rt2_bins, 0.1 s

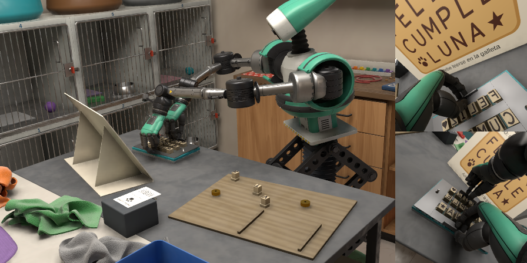R 529 -124 45, 1 2 -100, 80 60 2, 3, tips 16 37 123, 24 58 124, 5 53 122, -10 43 56, -22 42 51. L 635 -40 38, -12 -9 -99, -79 -59 15, 4, tips 16 -39 123, 24 -58 125, 6 -58 124, -10 -43 56, -22 -41 51. Base. Camera 769 1680 667, -17 -93 -32, -98 20 -6

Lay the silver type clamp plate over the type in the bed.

0 128 128 132 128 128 128 236 128 128 128 128 128 128 128 128 128 128 128 128 128 128 128 129 128 132 128 128 128 240 128 128 128 128 128 128 128 128 128 128 128 128 128 128 128 128 128 128
